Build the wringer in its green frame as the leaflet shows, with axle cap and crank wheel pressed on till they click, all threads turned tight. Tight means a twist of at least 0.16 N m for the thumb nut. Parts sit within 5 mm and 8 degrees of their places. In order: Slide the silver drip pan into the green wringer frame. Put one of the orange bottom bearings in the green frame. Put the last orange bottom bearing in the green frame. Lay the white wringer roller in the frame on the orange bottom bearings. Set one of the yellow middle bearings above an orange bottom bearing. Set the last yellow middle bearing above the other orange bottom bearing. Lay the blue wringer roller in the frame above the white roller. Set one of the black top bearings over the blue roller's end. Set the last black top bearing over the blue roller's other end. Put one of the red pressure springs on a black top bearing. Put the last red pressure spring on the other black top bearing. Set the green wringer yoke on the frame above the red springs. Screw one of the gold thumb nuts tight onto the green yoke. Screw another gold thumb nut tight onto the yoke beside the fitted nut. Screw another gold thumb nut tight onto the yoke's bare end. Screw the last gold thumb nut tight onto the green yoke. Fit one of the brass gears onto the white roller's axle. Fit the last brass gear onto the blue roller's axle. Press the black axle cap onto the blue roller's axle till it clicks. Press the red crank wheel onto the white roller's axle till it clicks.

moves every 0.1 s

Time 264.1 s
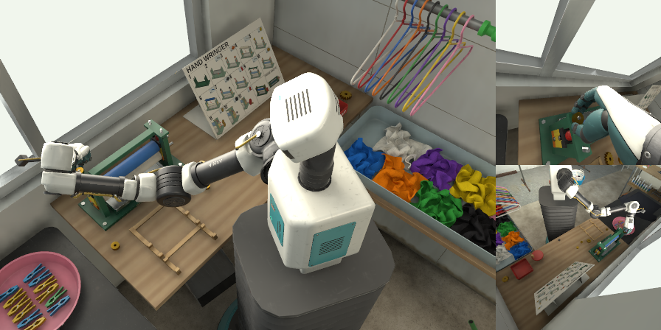C552 R374765454497600500486500599018t510531623i525560624m507568626r490542556l478542551e454749428

Rt495496499i501505500m500504500
Rt502491500i500510501m500507500r500498503l501498502
Rt506491501i499511501m499502500r500498506l501498505
Rt507495501i498506501m499499500r500499505l500499504
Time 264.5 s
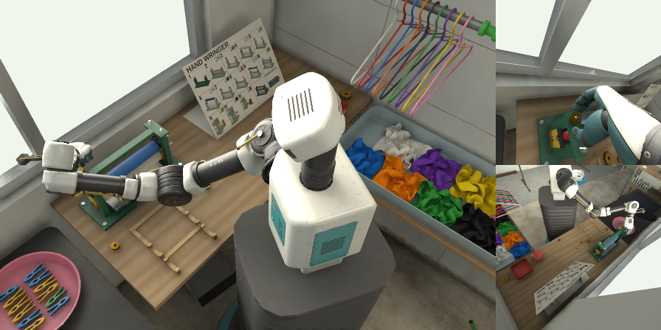C552 R375765454498600500486500599035t509523623i525570625m507574626r490540559l479540553e454749428

Rt505499501i498501501r500500503l500499503
Rt503501501r500500502l500500503
Ri500499500r500500502
Rt501501500r500500502l500500503
Rr500500502
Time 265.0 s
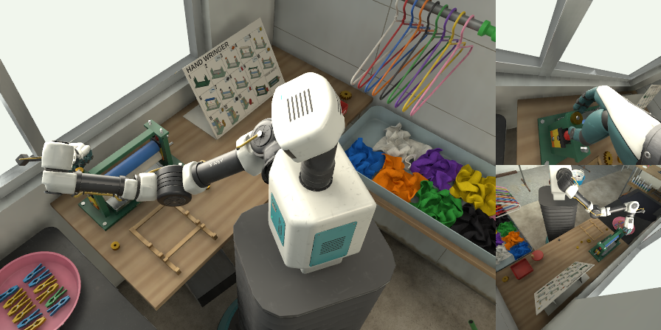C552 R375765454498600500486500599034t514522624i524571625m506572625r490540564l478539558e454749428

Rt501500500r500500502
R501491499500499500500t501498500i500502500m500502500r500500502
R502478498500498500500
R503471494500492500500t500498500
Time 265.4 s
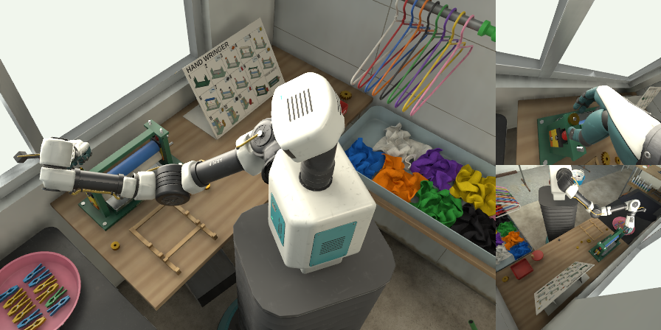C552 R375760454498600500484500599037t515521624i524573625m506573626r490540566l478539559e453748428

R505476488501482499500
R507486482501474498500
R507493478501470497500
R507498477502470498500
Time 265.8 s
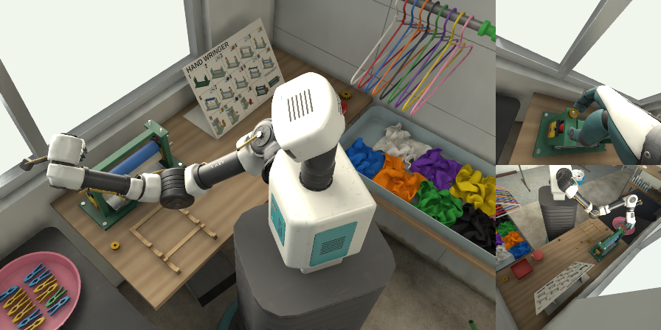C552 R377755446501600501449500586038t515520624i524573625m506574626r490540566l478539559e455751427

R508503477502470498500
R509507477501471499500
R508509478501471499500
R509512478502470499500
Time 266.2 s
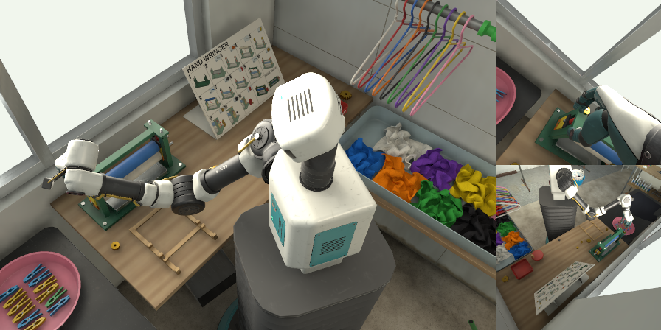C552 R380759438502600504419499558038t515520624i524573625m506574626r490540566l478539559e462759427

R510515478502470499500
R511518478502470499500
R511519480502471499500
R512522481502471499500
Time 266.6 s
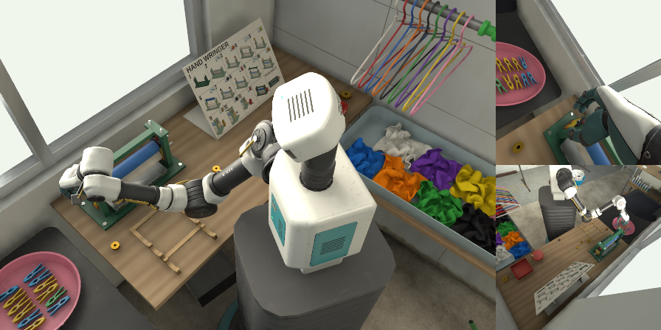C552 R384767429501600508402499519038t515520624i524573625m506574626r490540566l478539559e470766429

R513524482502471499500
R515526483502470499500
R515528485502471500500
R517531485502470500500
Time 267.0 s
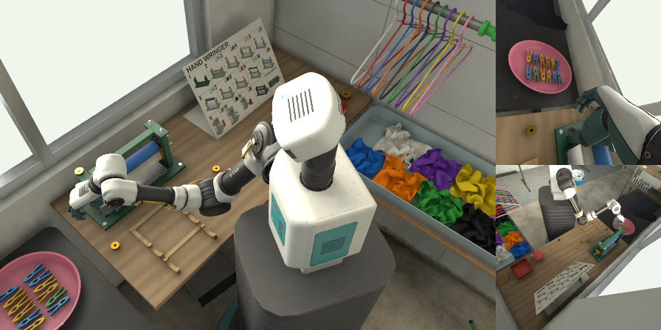C552 R389779423497599512403500477038t515520624i524573625m506574626r490540566l478539559e479772434

R517533486502471501500
R518534488502471501500
R519536489502471501500
R518534490501472501500
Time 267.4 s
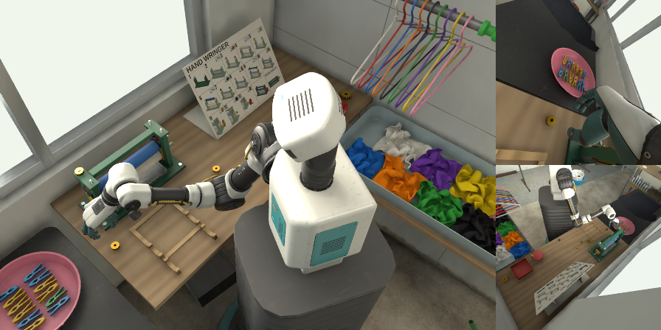C552 R396794418491599513420501440038t515520624i524573625m506574626r490540566l478539559e489776442

R516530491501476502500
R511520493501483502500
R506509496
R502501499500498500500
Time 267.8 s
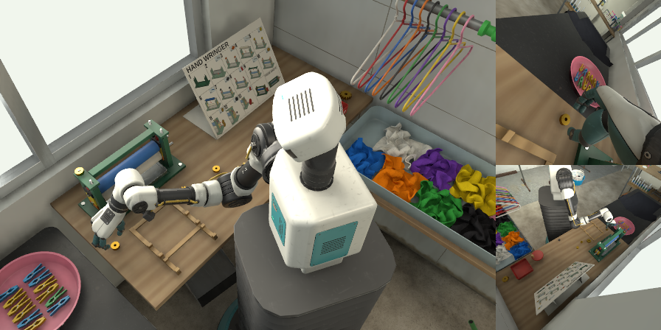C552 R400801416487598511434500425038t515520624i524573625m506574626r490540566l478539559e494777445

hold
hold
hold
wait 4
R500498498
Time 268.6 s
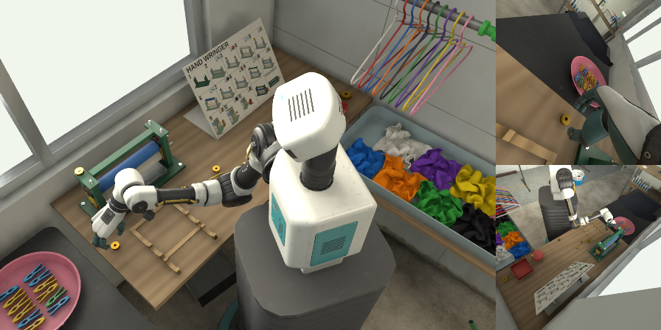C552 R400801416487599511434500425038t515520624i524573625m506574626r490540566l478539559e494777446

hold
hold
hold
R501510499
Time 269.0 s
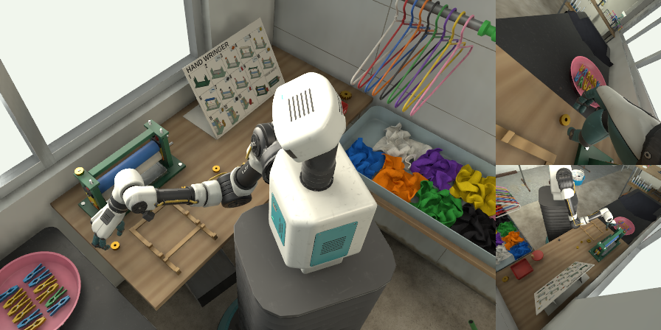C552 R399801416487599511434500425038t515520624i524573625m506574626r490540566l478539559e494777445

R502521498
R502523498
R501517499
R501509499
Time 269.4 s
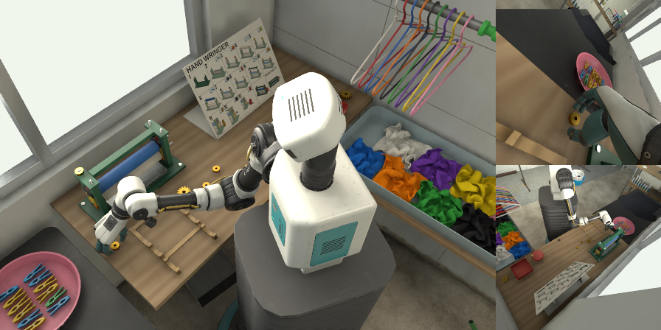C552 R400810416487599511434500425038t515520624i524573625m506574626r490540566l478539559e496778443

R501502499
hold
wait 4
Rt500512500i500489500m500488500
hold
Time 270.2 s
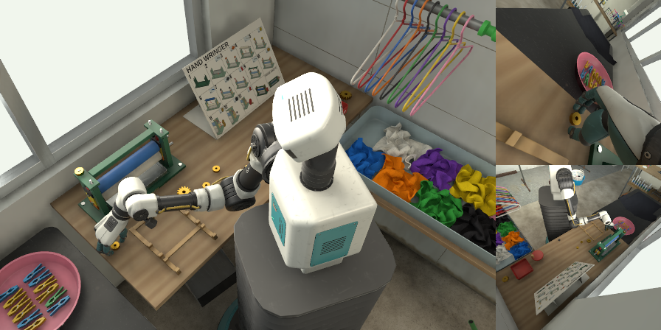C552 R400811415487599511434500425027t515526625i524568626m507567626r490540566l478539559e497779443

Rt500504499i500498500m500498499
Rt501514496i499495498m499494497r500500498l501500499
Rt503527490i498489496m499488494r500500497l501500497
Rt503532487i498484495m499483493
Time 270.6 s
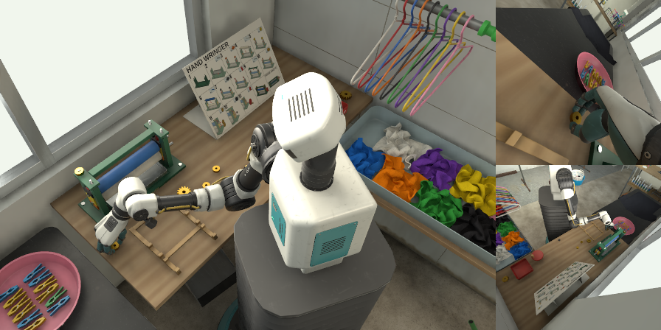C552 R400811416487599511434500425019t516532623i524564625m506566625r490540564l479539557e497779443

R501494500r500500497l501500497
R501485499t502527489r500500497
R500477499t501520493i498490497m500487495l500500498
R500472499i498491497r500500497l500500498
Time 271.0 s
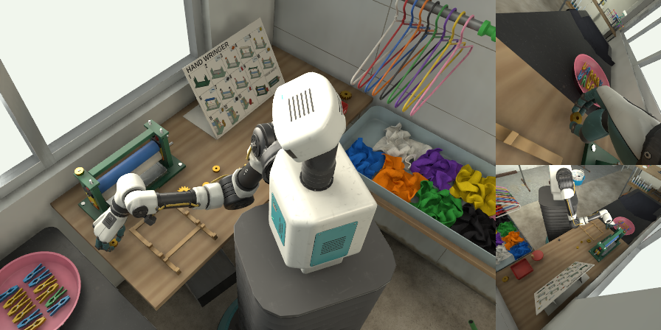C552 R400805416487599511434500425018t516532624i524563625m505566625r491540561l479539554e496778444

R501475500l500500498
R501486499r500501497l500501498
hold
hold
Rr499501499l500501499
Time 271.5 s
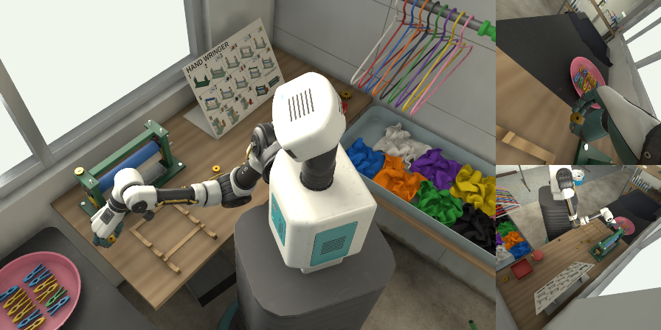C552 R400800416487599511434500425018t516531624i524563625m505566625r490541557l478541552e494777445

hold
hold
Rt500521492r500501499l500501499
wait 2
R499486505500498499500
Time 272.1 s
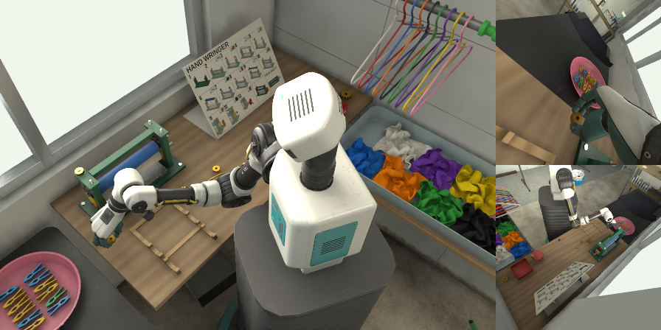C552 R400800416487599511434500425018t515532624i524563625m505566625r490542556l478542551e494777445

R496471512499497499500
R493456519499495499500t501522492i498490497m500486495r500501500
R492448523499495498500t501521493i498491497m500487495
R491443524499494498500
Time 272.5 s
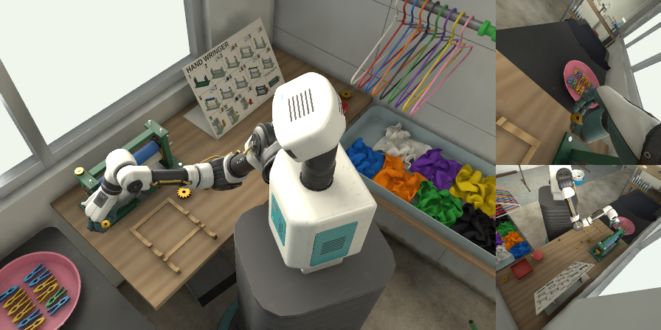C552 R397785423488599510439500421018t515532624i524563625m506566625r490543556l478542551e485769458

R490442525499494498500
R489442527498495498500
R488446530498496499500
R486457535498495500500
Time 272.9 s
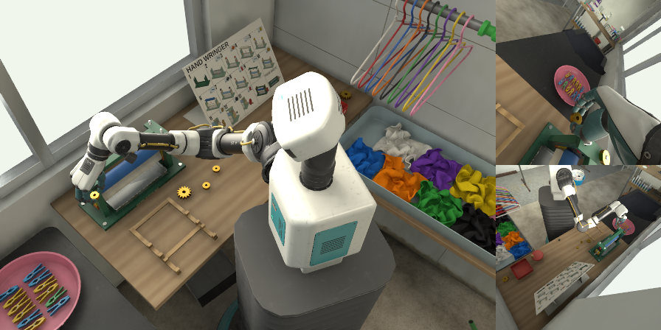C552 R392763434490599507444500417018t514531624i524563625m506566625r490543556l478542551e475752473

R484470537497495500500
R488493526t502523491i498490496m500486494
R494511512t502526490i498488496m500485494
R499514502t503529487i498487495m500483492
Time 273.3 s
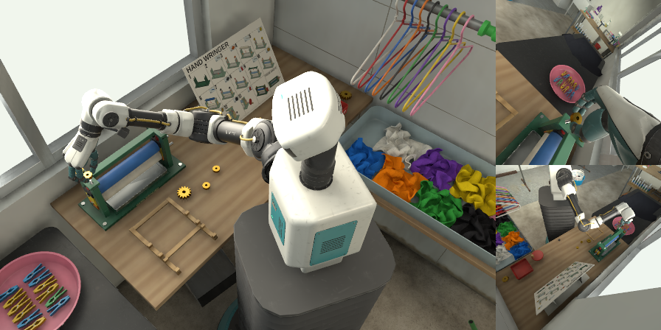C552 R387758445490599503448498414018t514531624i523563624m506566625r490543556l478542551e473743479

R501505499t502522492i498490497m500487495
Rt501521492i498491497
hold
hold
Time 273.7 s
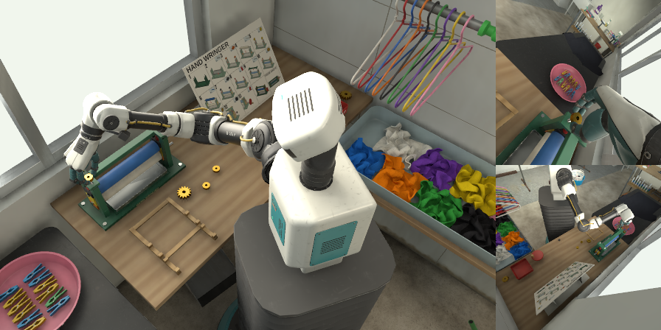C552 R387760445490599504448498415018t514531624i523563625m506566625r490543556l478542551e474744479

hold
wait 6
R502498499500499502500
R502498499500499503500
R502501500
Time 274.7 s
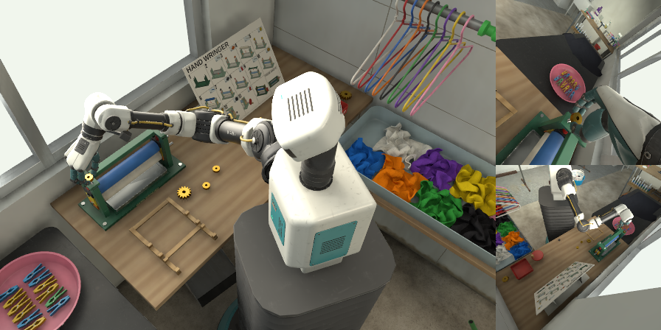C552 R387760445488599503449497414018t514531624i523563625m506566625r490543556l478542551e475744480

R502505500
R501508499
R501508499
hold
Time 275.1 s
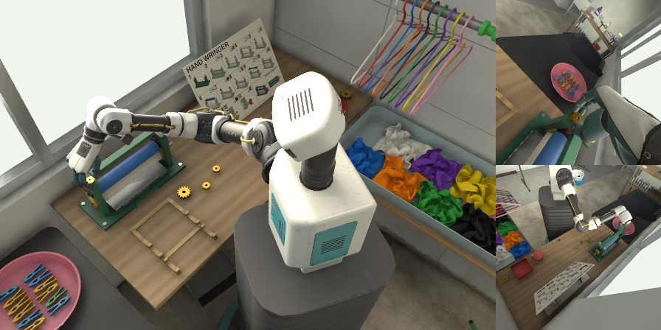C552 R387764445487599503449497414018t514531624i523563625m506566625r490543556l478542551e476745480

R501500500
Rt502524491i499489496m500485494
Rt502522492i499489497m500486494
Rt502525490i498488496m500484493
Rt503528488i497487495m500483492
Rt503530487i497486495m499482492
Rm499482492
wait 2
R500500499500512500500
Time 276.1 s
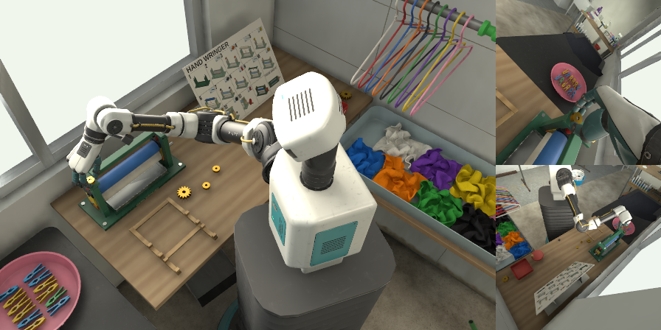C552 R387764445487599503449496414017t514532623i523563625m506566625r490543556l478542551e476745480

R500500499500526500500
R500500498500538500500t503529488
R499500498500545500500
R499499499500542501500t502528488
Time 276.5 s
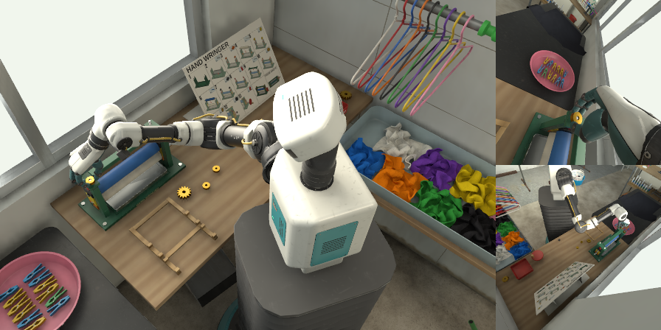C552 R387764444490599508416496446017t515532624i523563625m506566625r490543556l478542551e479751477

R500499499501534501500
R500499500501520500500t502527489i498487495m500483493
hold
R501499501500502500500
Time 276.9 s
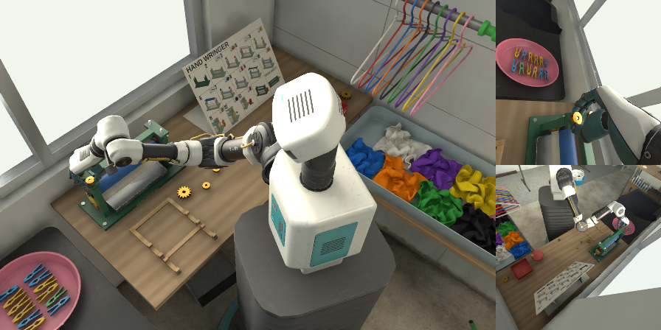C552 R387764444493599511403496475018t514532624i524563624m507566625r490543556l478542551e478759467

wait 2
Rt501514496i499493498m499491497
Rt501500500i500500501m500499500
Rt500498500i500502500m500502500
Rt500496500i500504500m500504500
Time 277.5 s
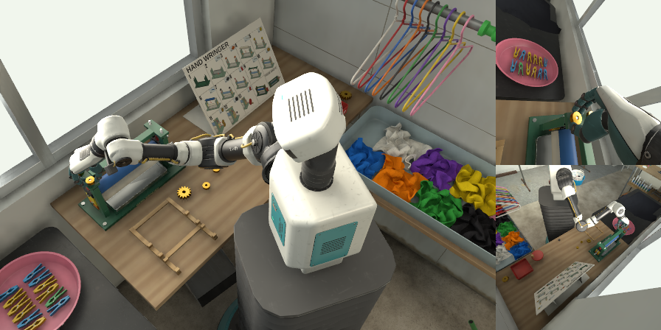C552 R387764444493599511403496476021t515530624i524565625m507568626r490543556l478542551e478759467

hold
R501499499m500502500
Rm500499500
hold
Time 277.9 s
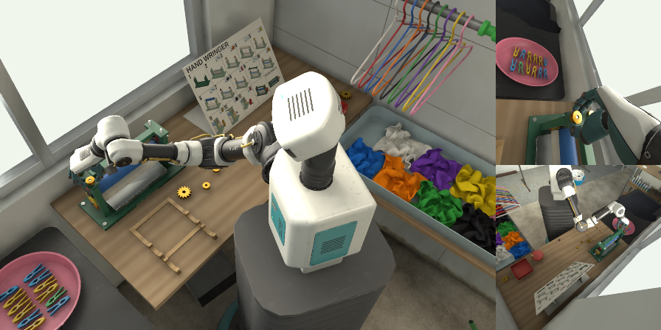C552 R387764445493599511403496476027t515527624i524568625m507570626r490543556l478542551e478759466

R500497500497495499500t500498500i499499500r500499502l500499501
R499496502491485497500i499500500r500497503l501497503
R499496504489475496500i500501500r500498506l500499504
R501496503492466497500r500499504l500499503
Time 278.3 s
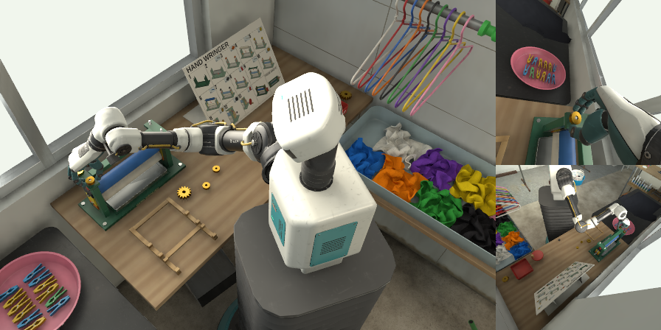C552 R386764445496600501409497458028t514525624i523568625m507569626r490540560l478540553e479751477

R501496500496462499500r500500503l500499506
R500496498499465501500r500500502
R502497499500473501500r500500502
R506498504500486500500r500500502
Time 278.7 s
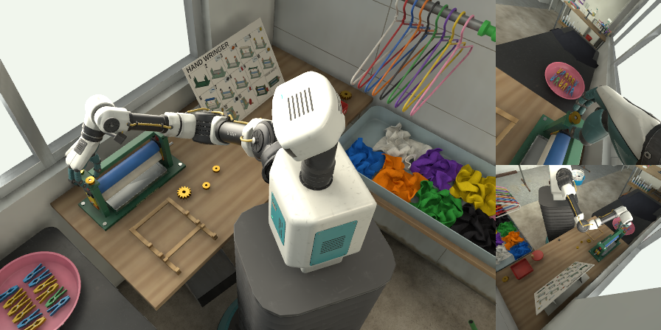C552 R387763445497600497438496421029t514525624i524569625m507569626r490540563l478539559e474744479

R503498511r500500502
R491499518r500500502
R481499515i499497500m499497499
R482499497i498492499
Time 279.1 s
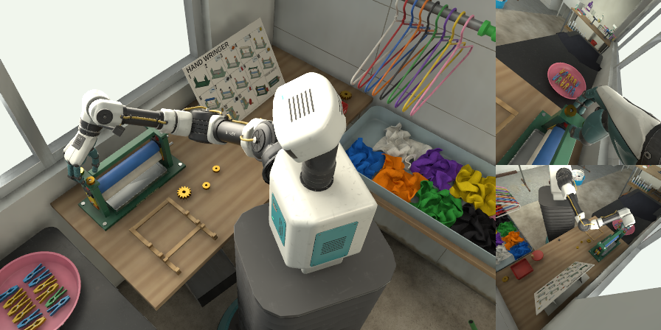C552 R383763450498600496441496419031t514525624i525573626m506569626r490540566l478539559e471743478

R493498479i498493499
R508497475i500499500
R519497479
R524498482
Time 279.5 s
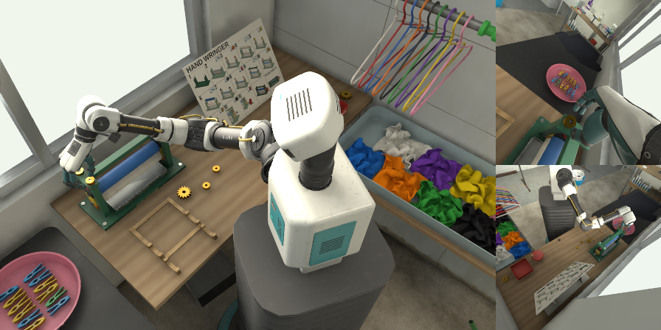C552 R384763443497600497441496419033t509521624i524568625m506569625r490540566l478539559e471746474

R524499487499500500500t508504501
R521499502t507507500
R513499516t502503500
R498499521t499500500
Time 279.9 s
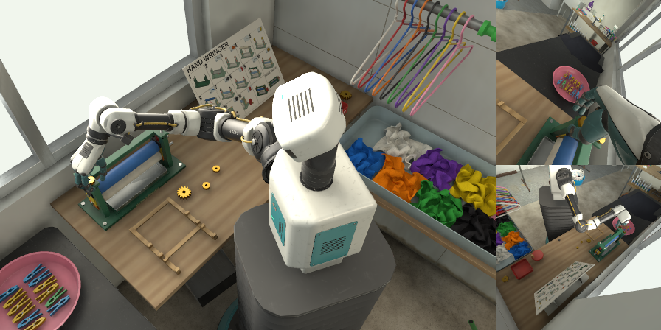C552 R392763443497600497441496419029t516525624i524568625m506569626r490540566l478539559e478742484

R483499520
R473499522
R473500515m499490498
R481499497
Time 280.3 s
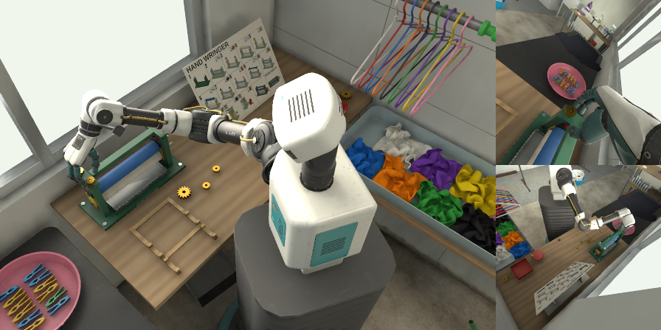C552 R383763450498600496441496419031t515525625i525573626m506569626r490540566l478539559e471743478

R494498479i499495499m500499500
R508497475i500499500m500501500
R518497478
R523498482
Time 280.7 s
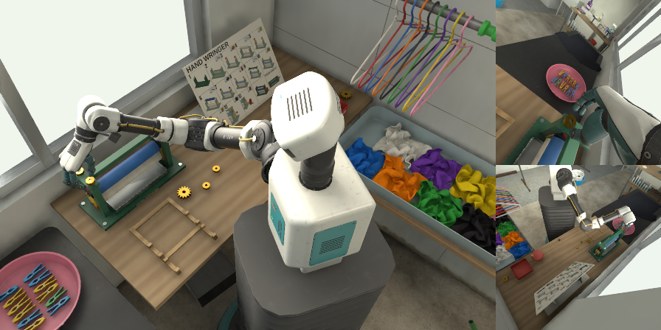C552 R384763443497600497441496419033t509520625i524568626m506568625r490540566l478539559e471746474

R524499487t506505500
R522499502t506508499
R514499516t502503499
R498499521
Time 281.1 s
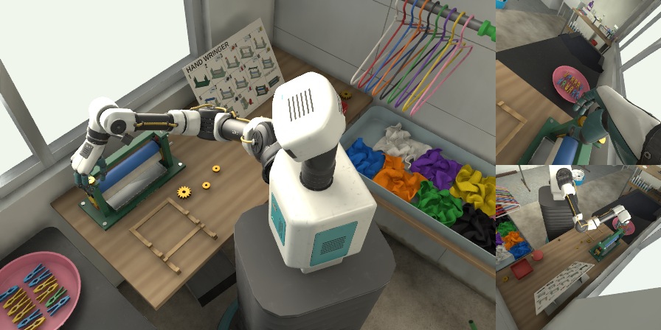C552 R392763443497600497441496419028t516526624i524568626m506569625r490540566l478539559e478742484

R483499520t499499500
R472499522
R473500515m499490498
R481499497i498493499
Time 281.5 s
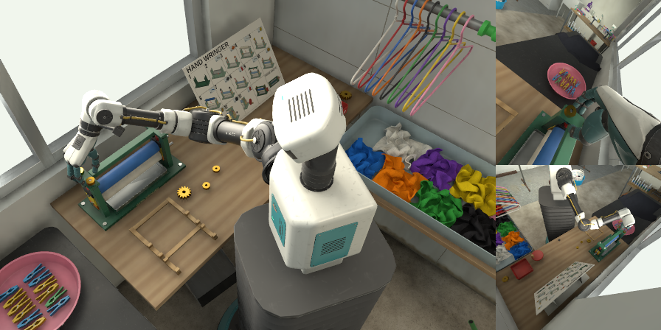C552 R383764450498600496441496419031t515525624i525572626m506569625r490540566l478539559e471743478

R494498479i499495499m500499500
R508498475i499499499m500501500
R518498478
R523498482i500501500
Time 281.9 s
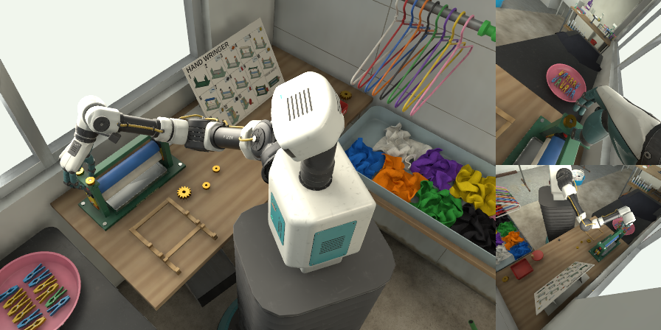C552 R384763443497600497441496419033t510521624i523568625m506568625r490540566l478539559e471746474

R524498487t506505500
R522498502t506508500
R514499516t502503500
R498499521t500501500
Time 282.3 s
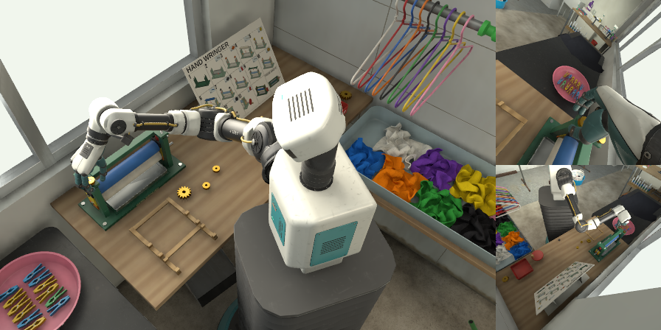C552 R392763443497600497441496419028t516526624i524569625m506569625r490540566l478539559e478742484

R483499520t499499500
R472499522
R473500515m499490498
R481499497i498493499m500496499
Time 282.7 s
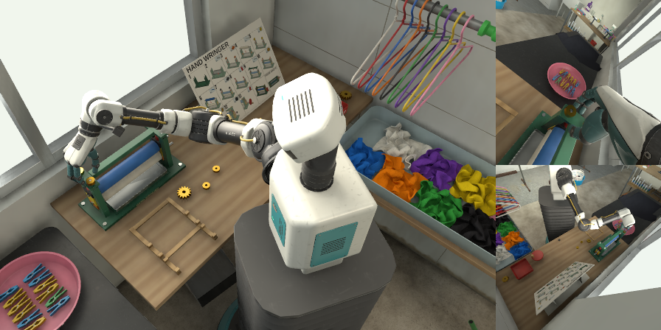C552 R383763450498600496441495419030t516525624i524572626m506569625r490540566l478539559e471743478

R494498479i499495500m500499500
R508498474i500499500m500501500
R518498478
R523498481
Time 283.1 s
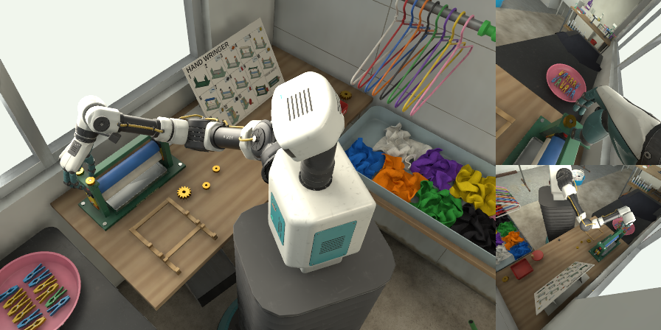C552 R384763443497600497441496419033t509521625i524568625m506568625r490540566l478539559e471746474

R524499487t506505500
R522499502t506508499
R514499516t502503500
R498498521
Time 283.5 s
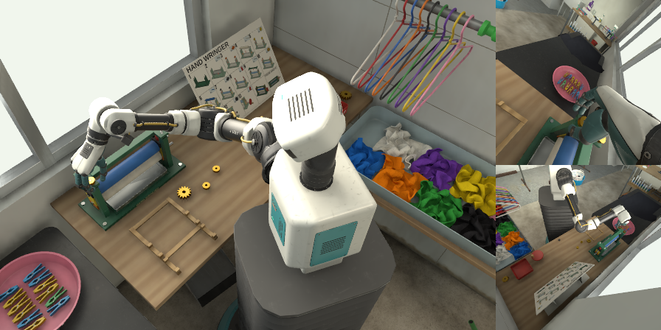C552 R392764443497600497441496419028t516526624i524568625m506569625r490540566l478539559e479742484

R483499519t499499500
R472499522
R473500515m499490498
R481499497i498493499
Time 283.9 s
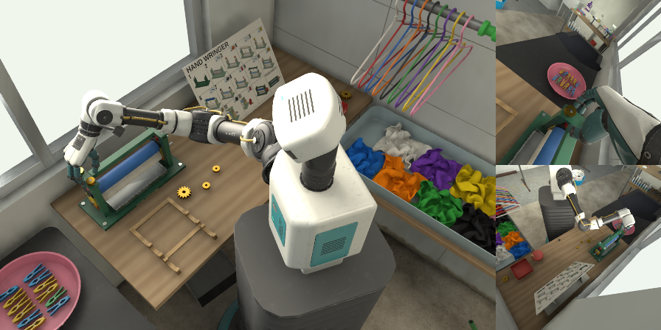C552 R383764450498600496441495419030t516525624i524572626m506569625r490540566l478539559e471743478

R494498479i499495499m500499500
R508498474i500499500m500501500
R518498478
R523498481i500501500
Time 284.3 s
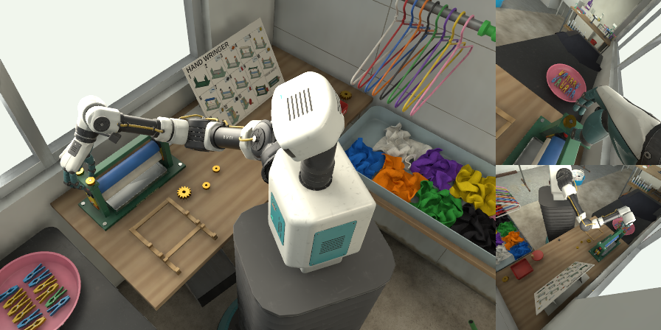C552 R384763443497600497441496419033t510521624i524568625m506568625r490540566l478539559e471746474

R523499487t506505500
R521499502t506507500
R514499516t502503500
R498498520t500501500
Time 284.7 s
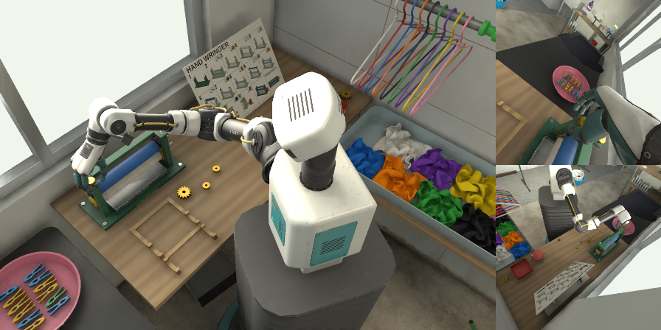C552 R392764443497600497441496419028t516526625i524569625m506569625r490540566l478539559e479742484

R483499519t499499500
R472499522
R474500518m498491498
R482500506i498493499
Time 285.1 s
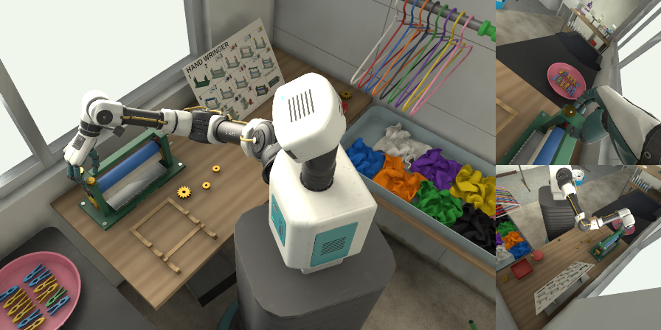C552 R383763451498600496441495419031t516525624i524572626m506569625r490540566l478539559e472743478

R492499493i499495500m500499500
Ri500499500m500501500
Rt499501500
Rm500501500
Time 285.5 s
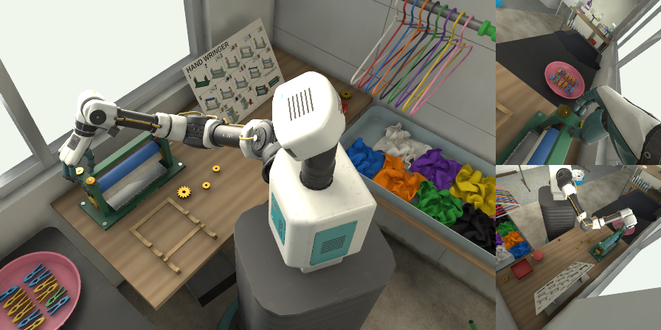C552 R381763449498600497441496419030t515524625i524568625m506569625r490540566l478539559e469744474

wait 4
Rt500502499
hold
hold
hold
R500498492
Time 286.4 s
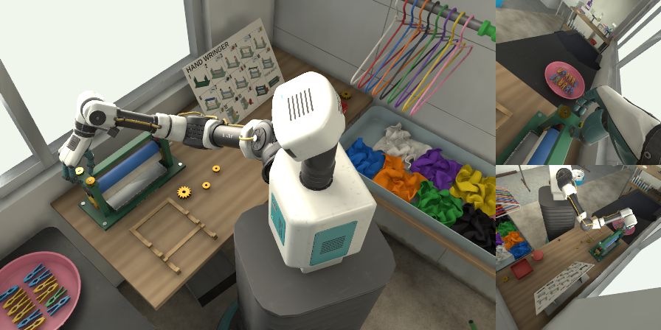C552 R381764449498600497441496419028t515525624i524568625m506569625r490540566l478539559e469744474

R500498485
R508498482
R517498482t500500501
R523498483
